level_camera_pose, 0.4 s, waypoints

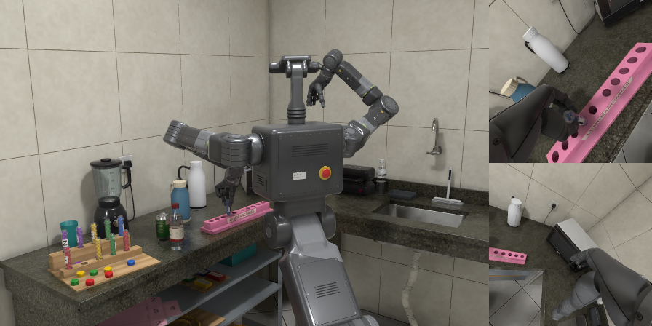R 322 142 2065, 0 100 0, -40 0 92, 96, tips 15 -12 123, 21 106 124, 4 106 125, -13 107 122, -28 104 102. L -82 578 1980, 0 100 1, 50 1 -87, 14, tips 15 -30 124, 23 -59 125, 6 -58 125, -10 -43 56, -22 -42 51. Base. Camera 681, 0 19 98, 100 1 0
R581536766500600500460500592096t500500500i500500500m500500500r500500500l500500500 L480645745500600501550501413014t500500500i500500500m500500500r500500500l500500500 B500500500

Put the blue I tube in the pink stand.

L480645745499600501550501413018t500503500i500497500m500497500r500500499
